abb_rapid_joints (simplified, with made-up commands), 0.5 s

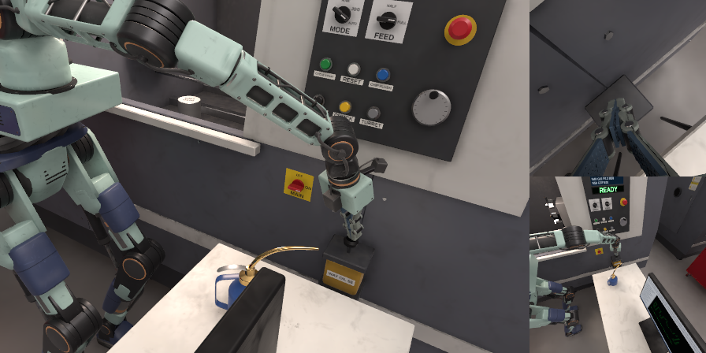R joints 14 85 47 59 -44 37 -35, 712 185 79, 21 35 -91, 86 -52 0, 0. Torso joints 369. Camera 757 -557 612, -30 81 -50, 92 38 7
MoveAbsJ [13.5,84.7,47.1,59.2,-43.7,36.7,-35.3], v10, fine, tool0;
g_MoveTo 0.0;
Set_torso [369.3];

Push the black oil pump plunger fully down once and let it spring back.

MoveAbsJ [13.4,85.1,46.8,59.1,-43.7,36.6,-35.4], v10, fine, tool0;
